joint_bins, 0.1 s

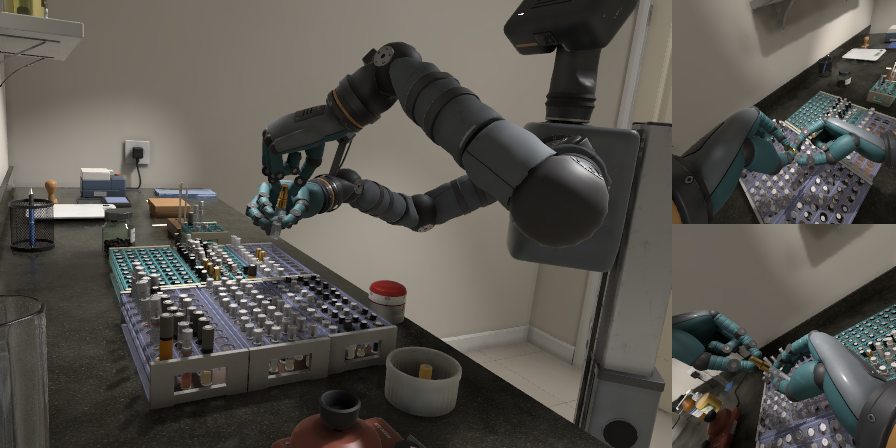R joints 58 2 -62 83 -121 28 -111, 446 263 174, -29 91 -28, 94 33 10, 11, tips 15 31 125, 25 57 126, 7 58 125, -10 43 56, -22 42 51. L joints 54 86 -24 125 78 -75 64, 429 280 226, 24 -33 -92, -93 -33 -12, 0, tips 15 -36 124, 16 -58 125, 6 -44 66, -10 -40 58, -21 -40 53. Torso joints 732. Camera 153 969 332, 27 -94 -20, -95 -29 8

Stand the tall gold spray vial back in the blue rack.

128 128 128 128 128 128 128 36 128 127 128 128 129 128 128 129 128 128 128 128 128 128 128 128 128 128 128 128 128 128 0 128 128 128 128 128 128 128 128 128 128 128 128 128 128 128 128
